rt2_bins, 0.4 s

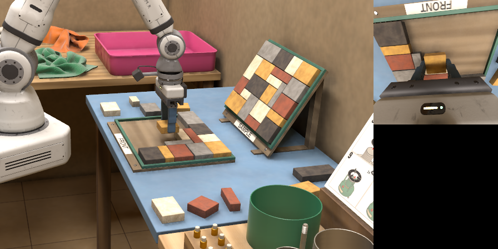R 390 -229 60, 1 0 -100, 41 91 1, 50. Camera -619 -1353 661, 64 67 -37, 73 -68 5

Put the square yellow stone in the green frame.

0 128 127 125 128 128 128 158
